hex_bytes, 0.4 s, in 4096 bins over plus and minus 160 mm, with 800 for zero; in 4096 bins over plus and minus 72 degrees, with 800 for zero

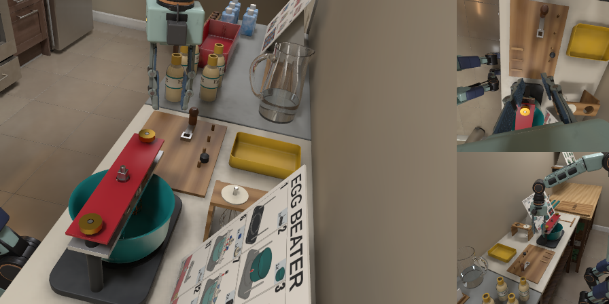R -60 369 658, 1 100 0, 98 -1 21, 44. Base. Camera 1380, 9 59 80, 99 -15 0

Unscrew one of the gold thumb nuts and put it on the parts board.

60B72271E8017F6C65AE5800800800
